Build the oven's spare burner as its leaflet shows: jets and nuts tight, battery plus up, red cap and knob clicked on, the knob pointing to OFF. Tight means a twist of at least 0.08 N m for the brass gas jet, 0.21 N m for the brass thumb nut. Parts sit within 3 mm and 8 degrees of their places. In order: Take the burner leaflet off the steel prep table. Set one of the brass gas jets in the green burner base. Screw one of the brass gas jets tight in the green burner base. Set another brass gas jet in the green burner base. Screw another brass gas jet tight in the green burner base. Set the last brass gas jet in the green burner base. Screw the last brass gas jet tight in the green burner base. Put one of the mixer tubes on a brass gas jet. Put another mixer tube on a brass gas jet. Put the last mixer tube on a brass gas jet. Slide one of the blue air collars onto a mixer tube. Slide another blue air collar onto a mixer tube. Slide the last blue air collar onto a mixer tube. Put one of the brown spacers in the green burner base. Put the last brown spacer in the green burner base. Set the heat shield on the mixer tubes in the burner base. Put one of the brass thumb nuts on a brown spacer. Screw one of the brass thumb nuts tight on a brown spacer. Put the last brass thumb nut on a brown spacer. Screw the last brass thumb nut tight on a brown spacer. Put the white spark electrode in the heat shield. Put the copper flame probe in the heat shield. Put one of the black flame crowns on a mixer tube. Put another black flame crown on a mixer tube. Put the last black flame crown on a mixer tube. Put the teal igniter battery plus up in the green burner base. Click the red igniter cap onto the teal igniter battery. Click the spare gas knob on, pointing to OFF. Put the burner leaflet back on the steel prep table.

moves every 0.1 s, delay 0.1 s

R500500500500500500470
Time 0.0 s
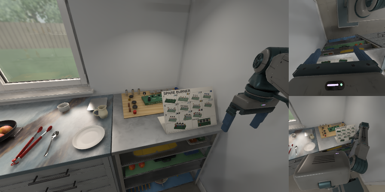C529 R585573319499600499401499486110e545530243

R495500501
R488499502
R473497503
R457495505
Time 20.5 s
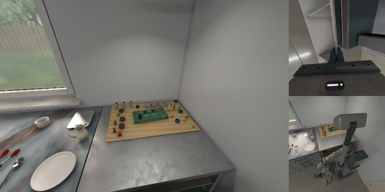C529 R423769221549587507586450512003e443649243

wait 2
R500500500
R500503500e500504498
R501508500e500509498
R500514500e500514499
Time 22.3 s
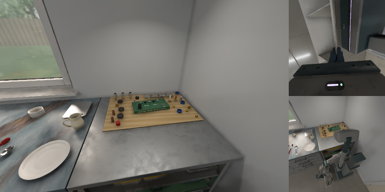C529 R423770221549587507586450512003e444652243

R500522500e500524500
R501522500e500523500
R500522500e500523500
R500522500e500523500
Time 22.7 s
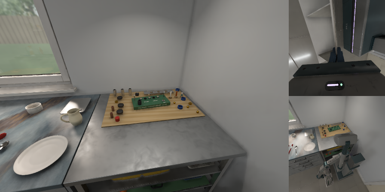C529 R424770221550587507586450512003e444652243

R500523500e500524500
R500523500e500524500
R500523500e500524500
R500523501e500524500
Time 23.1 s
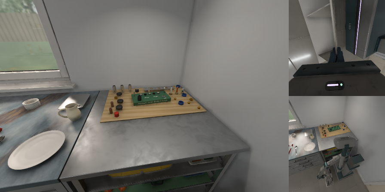C529 R423770221549587507586450512003e443651243

R501520500e499521501
R500516500e498516501
R500510500e498510500
R500506501e499507500
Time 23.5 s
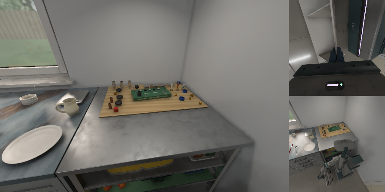C529 R423769221549587507586450512003e443650243

hold
hold
hold
hold
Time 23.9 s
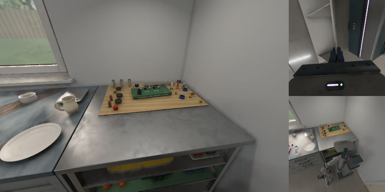C529 R423769222549587507586450512003e443649243

hold
R500502500
R500504500
R501505500
R501505500
R500506500
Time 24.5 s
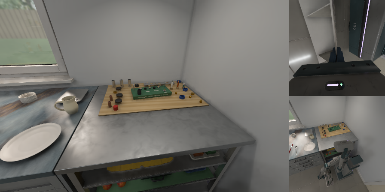C529 R423770222550587507586450512003e444651243

R500506500
R500499500500500500500
hold
hold
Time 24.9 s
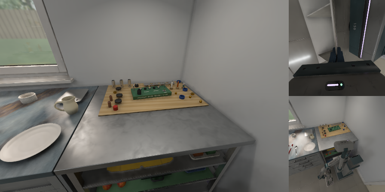C529 R423771222550586508586450512003e444652242

hold
hold
hold
R500500500500500500540
R500500500500500500540
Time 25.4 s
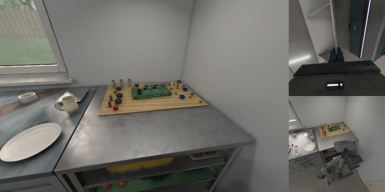C529 R423771222550586508586450512011e444652242

R500500500499500500540
R500500500499500500534
hold
hold
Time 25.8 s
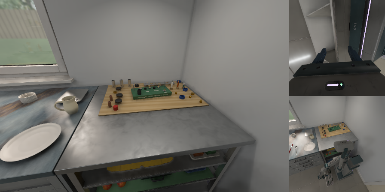C529 R423771222550586507586450513075e444652243

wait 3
R501497500e500497499
R501491500e500492499
R500485499e500486499
R499481500e500482500
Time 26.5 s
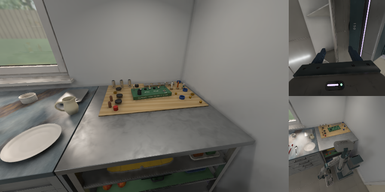C529 R423771221550586507586450513075e444651243

R500477500e499477500
R500472500e498471501
R500471500e498470501
R500473500e499473500
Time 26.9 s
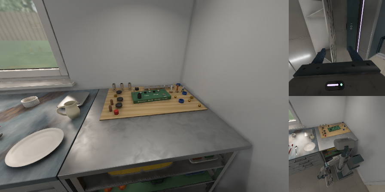C529 R423770221550587507586450513075e443649243

R501476500e500477500
R501476500e500476500
R500475500e500476500
R500475500e500476500
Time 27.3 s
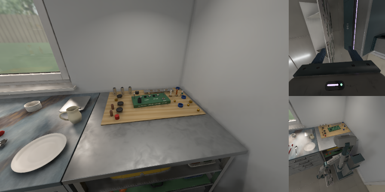C529 R424770221550586507586450512075e443650243

R500476500e500477500
R500477501e500477500
R500478500e500479499
R500478500e500478499
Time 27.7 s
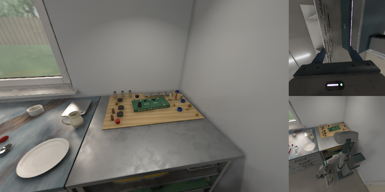C529 R423769222550586507586450513075e443649243

R500479500e501480500
R500477500e500478500
R501476500e500477500
R500476500e500476500
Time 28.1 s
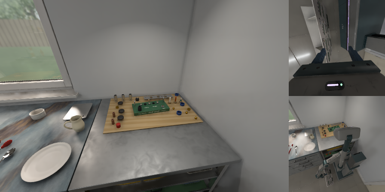C529 R423769221550586507586450513075e443649243

R500477500e500477500
R500478500e500478500
R500479500e500479500
R500480500e501481500
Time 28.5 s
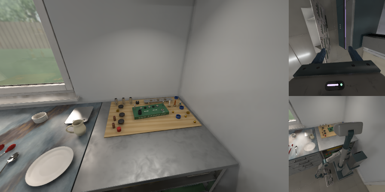C529 R423769221550587507586450513075e443649243

R500484500e503486499
R501489500e503491499
R501495500
hold
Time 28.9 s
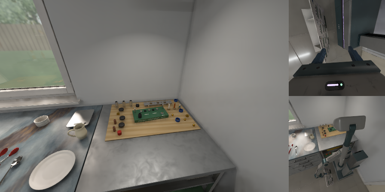C529 R423771221550586507586450513075e444653243

hold
R499491500500501504500
R498482501500502507500
R496464502499503509500
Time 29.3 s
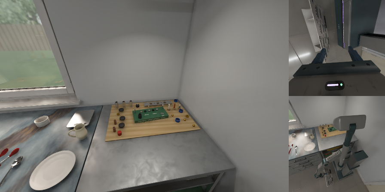C529 R423769221547588507587453512075e442645243

R497448503499505509500
R496427504499509509500
R497413505500512509500
R497404506500514508500
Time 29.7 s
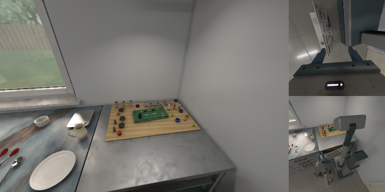C529 R422747223535593502593465504075e438611248

R497401505500516508500
R497400506501518508500e533407512
R496400506502519508500e543412508
R496400506502519507500e551419507
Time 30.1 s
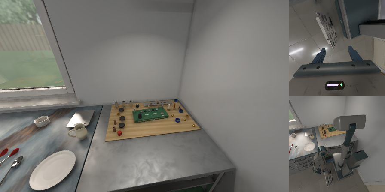C529 R421707225523597496596477482075e451572252

R496401507502520507500
R496401508503520507500
R497401510504521507500
R499402518505523507500
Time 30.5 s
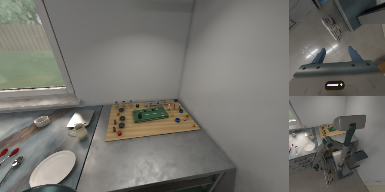C529 R419673228512599495590487458075e468551255

R501404528505527506500
R505410542505535505500
R508418554504543503469
R513431568502547501500
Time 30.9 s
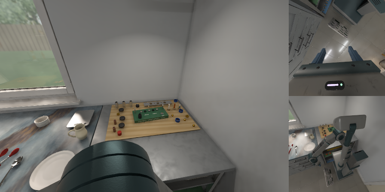C529 R421631241500600500563500422074e500532260

R516443579500547500500
R519458588500542499500
R520469593500538499500
R520479596500534499500
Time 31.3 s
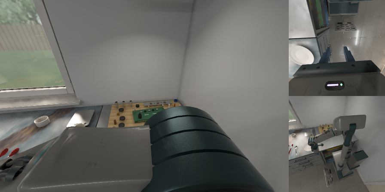C529 R426611268499600500513500401044e511528265

R520486597500533499500
R519493598500535500500
R517498597501539500500e479505516
R514503592501540500500
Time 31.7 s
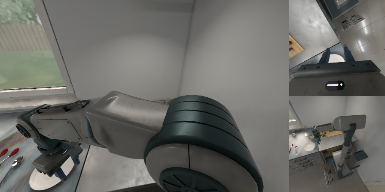C529 R436605312499600500459499409044e511529273

R511506585500538499500
R510510583500535500500
R509513583501532500500
R508516581501528500500
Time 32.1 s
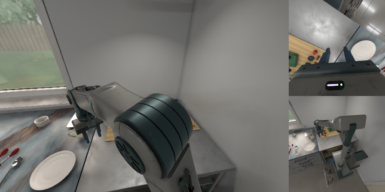C529 R440607342500600500423500437044e501533280

R506519579501524500500
R504522575501520500500
R503523567501517500500e473536545
R502526553500513501500e480534538
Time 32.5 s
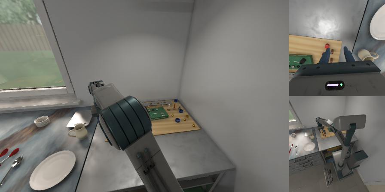C529 R443616377501600500404501471044e485548303

R501529539500510501500
R500533527501507501500
R499534518501504500500
R499535511
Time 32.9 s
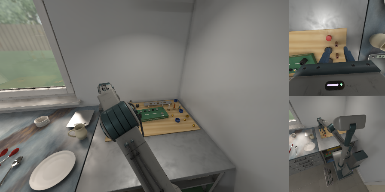C529 R444628392500600500401500484044e480558313

R500533507
R500526504
R499516501
R499507500
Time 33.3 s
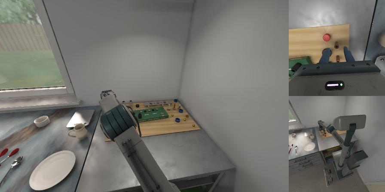C529 R444640394500600500401500484044e478562316

hold
hold
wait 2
R501505501
R501511502
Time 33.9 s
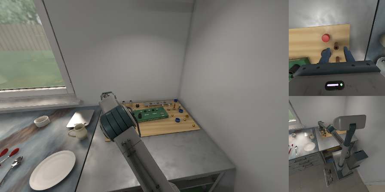C529 R443641395500600501401500484044e478562316

R501520502
R501525503
R501526502
R501523501
